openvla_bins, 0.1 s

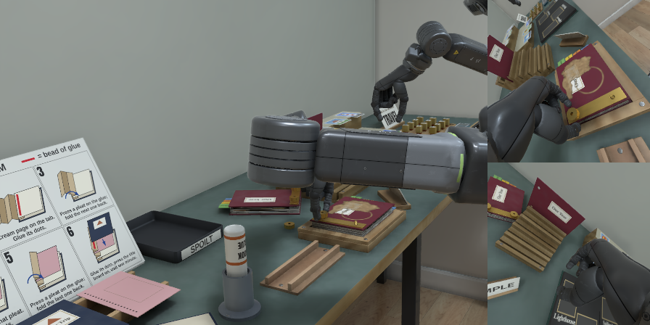R 378 -119 1491, 6 96 27, -81 -11 57, 20, tips 15 22 124, 15 71 125, 6 43 74, -10 40 66, -22 39 60. L 167 103 1231, 6 96 26, -50 26 -83, 20, tips 15 -23 124, 15 -71 125, 6 -44 74, -10 -40 66, -21 -39 60. Base. Camera 495, -6 -96 -26

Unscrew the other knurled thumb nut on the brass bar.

128 128 128 128 128 128 53 128 128 128 128 128 128 128 128 128 128 128 128 128 128 128 127 128 128 131 165 138 52 128 128 128 128 128 128 128 128 128 128 128 128 128 128 128 128 128 128
